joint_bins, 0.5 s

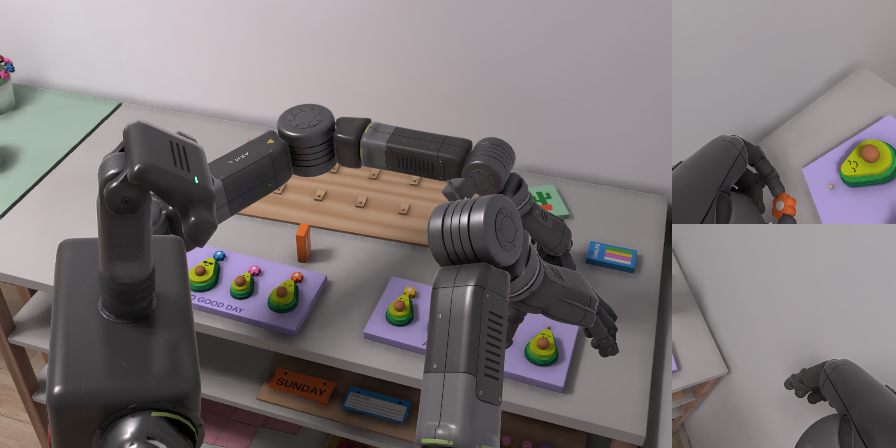R joints 122 40 -69 97 -100 103 -126, 519 -177 328, 0 0 -100, 100 0 0, 96, tips 15 -12 123, 21 106 124, 4 106 125, -13 107 122, -28 104 102. L joints 105 32 -92 69 89 -56 7, 681 149 93, -1 0 -100, -86 52 1, 8, tips 18 -31 106, 18 -62 108, 7 -45 63, -11 -43 56, -22 -42 51. Torso joints 181. Base. Camera 173 -760 1034, 14 76 -63, 98 -21 -3

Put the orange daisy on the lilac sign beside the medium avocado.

128 128 128 128 128 128 128 255 128 128 128 128 128 128 128 128 128 128 128 128 128 128 128 111 111 134 111 131 136 101 0 128 128 128 128 128 128 128 128 128 128 128 128 128 128 128 128 128 128 128
